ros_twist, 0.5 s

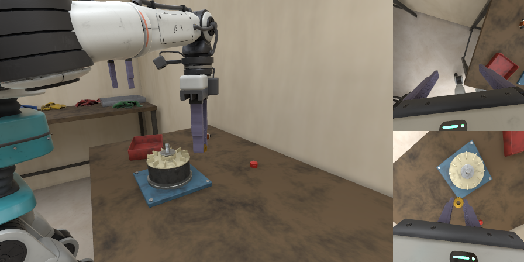R 325 -514 118, -1 1 -100, 91 42 0, 30. L 500 80 240, 0 0 -100, 0 -100 0, 128. Base. Camera -35 -801 292, 74 61 -29, 63 -78 -5

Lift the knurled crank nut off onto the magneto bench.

right_twist: {linear: {x: 0.063, y: -0.215, z: -0.091}, angular: {x: 0.00, y: 0.01, z: -1.20}}
right_gripper: {position: 0.000}
left_twist: {linear: {x: 0.000, y: 0.000, z: 0.000}, angular: {x: 0.00, y: 0.00, z: 0.00}}
left_gripper: {position: 0.128}
cmd_vel: {linear: {x: 0.000, y: 0.000}, angular: {z: 0.000}}
